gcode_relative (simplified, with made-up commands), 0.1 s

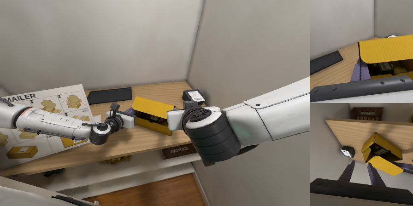R 466 -21 1074, 80 8 -60, -23 96 -17, 50. L 542 223 960, 92 -12 -36, -12 -99 1, 2. Base. Head 14 41. Camera 152 20 1372, 73 18 -66, 24 -97 0

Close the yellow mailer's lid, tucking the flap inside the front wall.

T1 G91 G1 X2.5 Y9.7 Z9.5 A-1.4 B0.6 C3.4 S50.1
T2 G91 G1 X0.0 Y0.0 Z0.0 A0.0 B0.0 C0.0 S3.0
